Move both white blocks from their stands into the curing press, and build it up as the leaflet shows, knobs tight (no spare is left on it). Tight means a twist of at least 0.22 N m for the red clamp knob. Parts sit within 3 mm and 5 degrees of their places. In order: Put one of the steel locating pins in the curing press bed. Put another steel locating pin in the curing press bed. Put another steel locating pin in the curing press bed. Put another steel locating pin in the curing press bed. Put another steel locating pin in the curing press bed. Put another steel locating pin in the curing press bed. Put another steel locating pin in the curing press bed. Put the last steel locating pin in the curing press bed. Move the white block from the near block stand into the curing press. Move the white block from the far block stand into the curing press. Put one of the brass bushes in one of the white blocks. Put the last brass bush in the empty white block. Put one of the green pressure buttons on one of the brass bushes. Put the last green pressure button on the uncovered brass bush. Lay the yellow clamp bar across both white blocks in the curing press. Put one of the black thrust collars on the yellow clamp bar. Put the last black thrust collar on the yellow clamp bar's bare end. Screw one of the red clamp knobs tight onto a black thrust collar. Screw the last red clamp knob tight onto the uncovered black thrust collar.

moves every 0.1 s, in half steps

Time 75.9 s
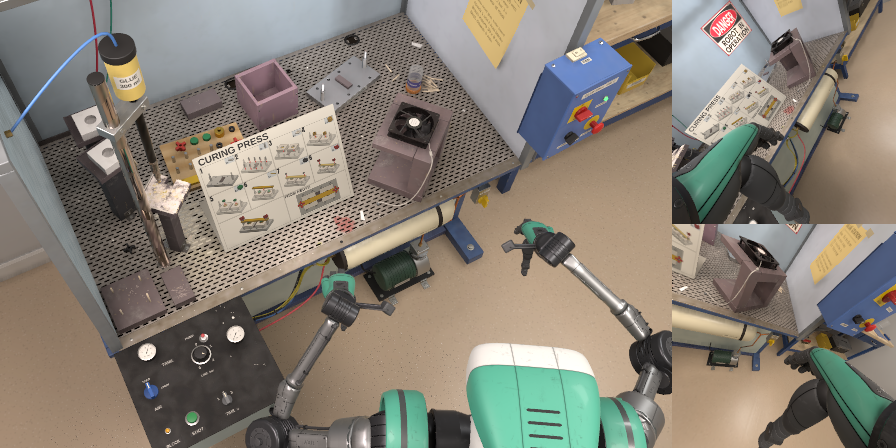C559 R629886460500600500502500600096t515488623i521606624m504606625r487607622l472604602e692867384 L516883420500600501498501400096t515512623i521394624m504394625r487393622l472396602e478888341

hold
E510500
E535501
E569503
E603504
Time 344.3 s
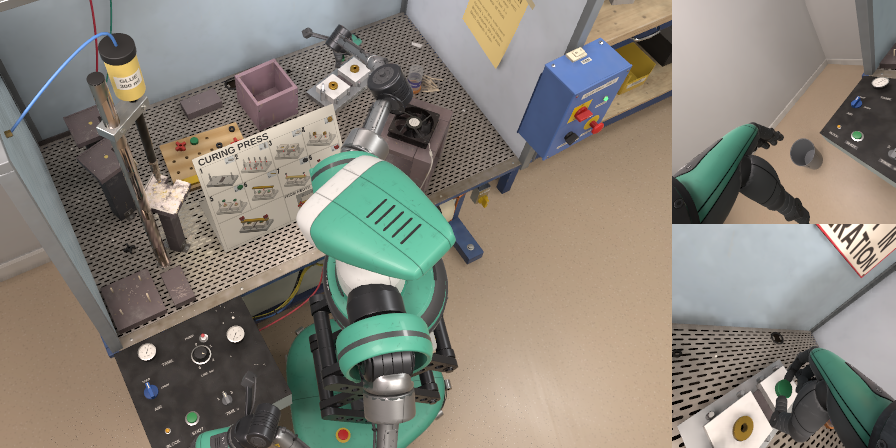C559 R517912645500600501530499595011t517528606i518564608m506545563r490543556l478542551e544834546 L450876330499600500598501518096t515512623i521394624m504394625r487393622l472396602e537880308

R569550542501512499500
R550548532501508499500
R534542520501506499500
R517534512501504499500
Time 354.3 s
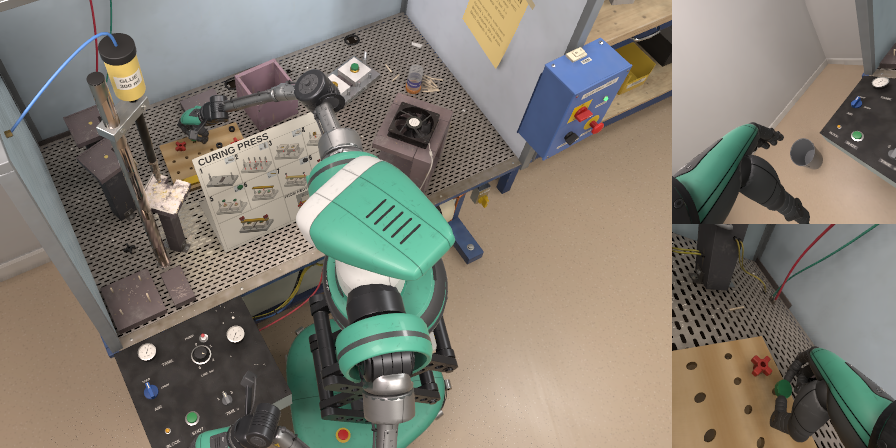C559 R403931578498600501414498552011t518528607i518564608m506544566r491540558l479540553e499843549 L450876330499600500598501518096t515512623i521394624m504394625r487393622l472396602e536880308

R534412517500502500500
R553410526m500501498r499501499l500501498e573470512
R566416533500502500500e585474507
R580428539497504500500
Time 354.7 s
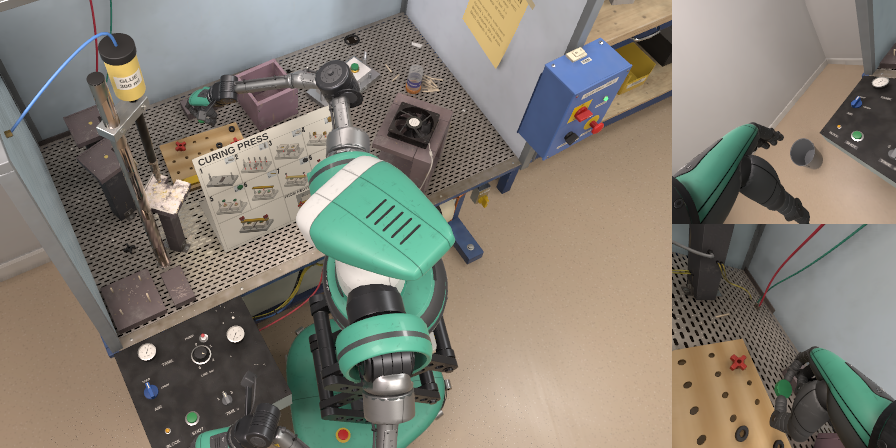C559 R413914583498600501415497553011t518528607i518564608m506545563r490542557l478541551e513837551 L450876330499600500598501518096t515512623i521394624m504394625r487393622l472396602e536880308

R586436542499504499500t499505497r500502499
R591446545499504499500
R594452548499504499500
R598460549499504499500
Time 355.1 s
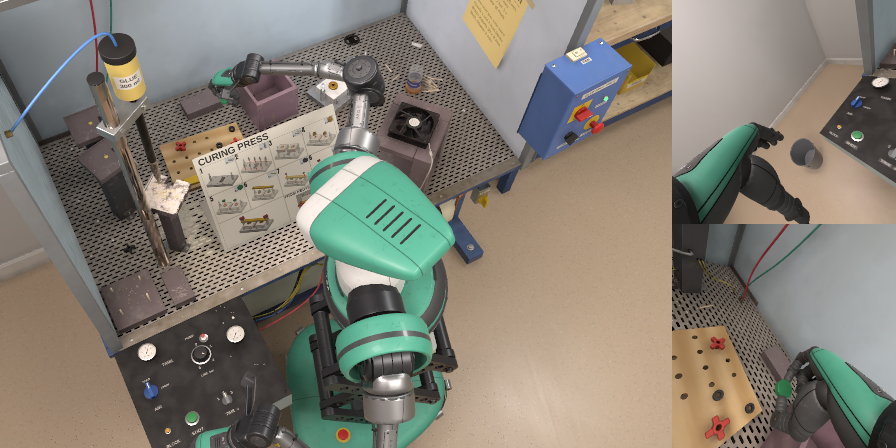C559 R431902592498600501417498555011t517528607i517564608m506545563r490543556l478541551e529832550 L450876330499600500598501518096t515512623i521394624m504394625r487393622l472396602e536880308

R598466549500504500500
R600474551500504500500e570500480
R601478552500506500500
R603484551499506499500
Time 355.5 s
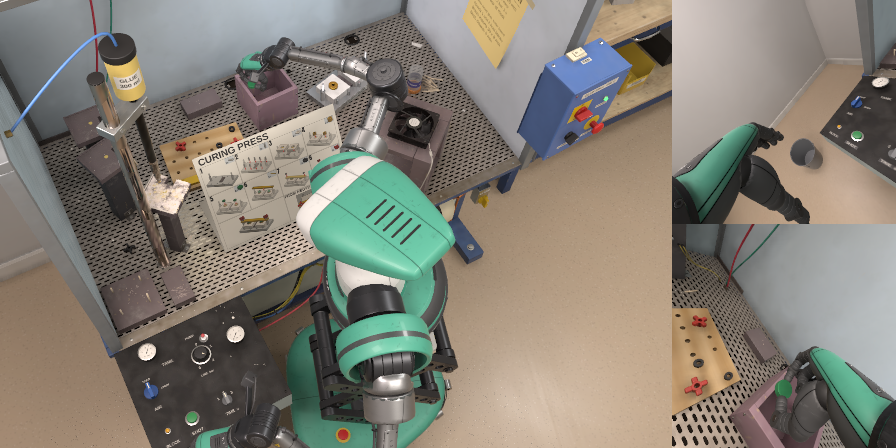C559 R451897603498600501419497558011t517528606i517564608m506545563r490543556l478541551e543830546 L450876330499600500598501518096t515512623i521394624m504394625r487393622l472396602e536880308

R603490551499504499500
R603496551499504499500
R603502554500506500500
R604508552500506500500
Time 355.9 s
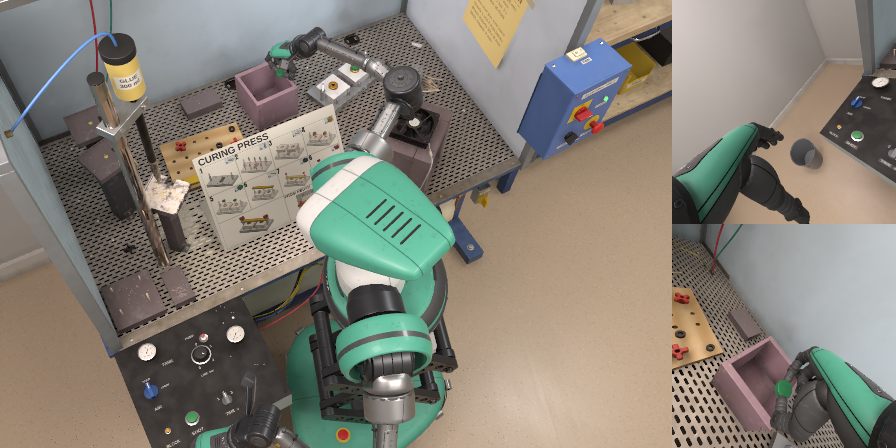C559 R472895613498600501421498561011t517528606i517564608m506545563r490543556l478541551e553833542 L450876330499600500598501518096t515512623i521394624m504394625r487393622l472396602e536880308

R603516551500504500500
R600524551500504500500
R598534549500504500500
R593546547500506500500
